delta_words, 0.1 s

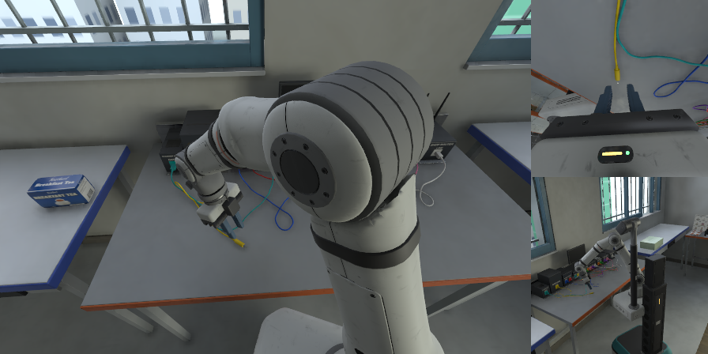R -81 535 324, 30 94 -16, 49 0 87, 27. Base. Head 17 46. Camera 603, 0 72 70, 100 0 0

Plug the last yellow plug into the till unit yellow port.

R right 1 down 1 near 4 cw 2 B500500500
